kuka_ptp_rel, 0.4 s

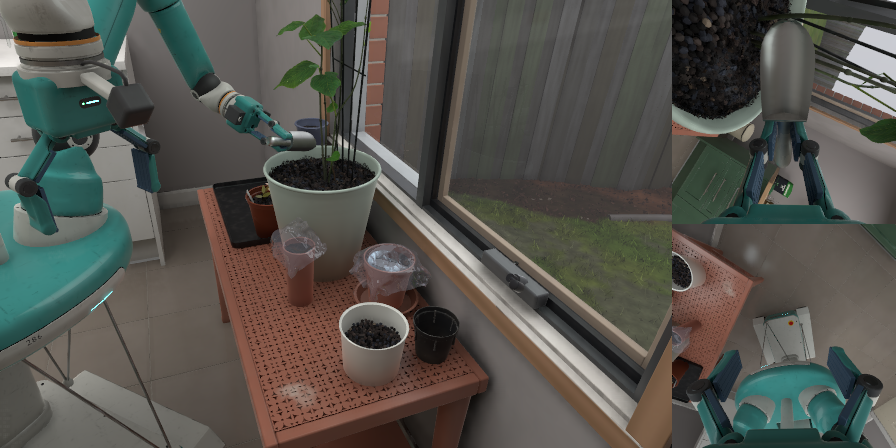R joints -27 28 74 -18 87 40, 484 -84 480, 0 0 -100, -18 -98 0, 96. L joints 76 9 130 84 65 -50, 347 486 344, 93 -14 -35, 38 23 90, 17. Torso joints 439. Camera 861 -362 702, -35 79 -50, 91 42 2

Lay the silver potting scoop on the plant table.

L: PTP_REL {A1 -9.48, A2 -9.32, A3 1.68, A4 -20.44, A5 -14.14, A6 11.66}
L: GRIP(0.0)
